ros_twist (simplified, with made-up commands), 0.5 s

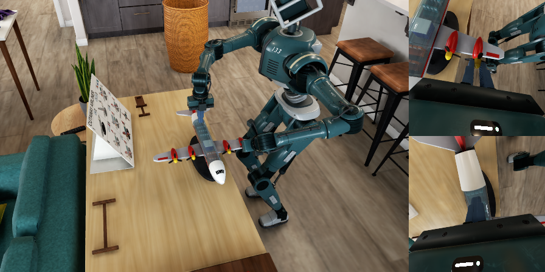R 486 122 150, 0 0 -100, -100 2 0, 0. L 340 350 150, -1 -72 -70, -100 2 0, 13. Base. Camera 800 1313 1069, -21 -74 -64, -96 26 1

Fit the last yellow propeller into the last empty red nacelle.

right_twist: {linear: {x: 0.000, y: 0.000, z: -0.006}, angular: {x: 0.00, y: 0.00, z: 0.00}}
right_gripper: {position: 0.000}
left_twist: {linear: {x: 0.000, y: 0.005, z: -0.006}, angular: {x: 0.00, y: 0.01, z: 0.01}}
left_gripper: {position: 0.007}
cmd_vel: {linear: {x: 0.000, y: 0.000}, angular: {z: 0.000}}
